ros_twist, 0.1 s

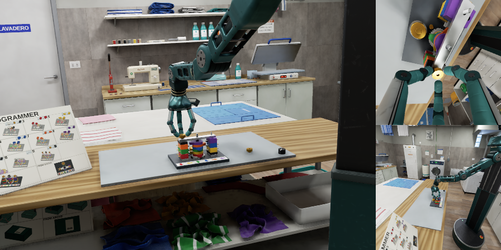R 532 -294 135, -18 22 -96, -60 75 28, 28, tips 0 -22 153, 19 11 153, -20 12 152. Base. Camera -143 789 473, 50 -83 -23, -86 -50 -5

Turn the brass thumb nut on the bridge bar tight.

twist: {linear: {x: 0.002, y: -0.002, z: -0.003}, angular: {x: 0.00, y: 0.00, z: -0.02}}
gripper: {position: 0.025}
thumb: {thumb_x: 0.000, thumb_y: 0.009, thumb_z: -0.009}
index: {index_x: -0.023, index_y: -0.008, index_z: -0.014}
middle: {middle_x: 0.021, middle_y: -0.012, middle_z: -0.015}
cmd_vel: {linear: {x: 0.000, y: 0.000}, angular: {z: 0.00}}
